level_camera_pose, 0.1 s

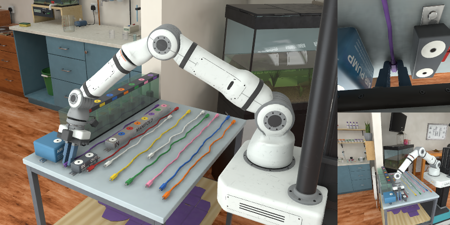R -343 656 1001, -21 91 -36, 87 0 -50, 14. Camera 671, 1 42 91, 100 -2 0
R414664500479591464587500450014

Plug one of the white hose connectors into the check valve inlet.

R417664505480591464587500450000
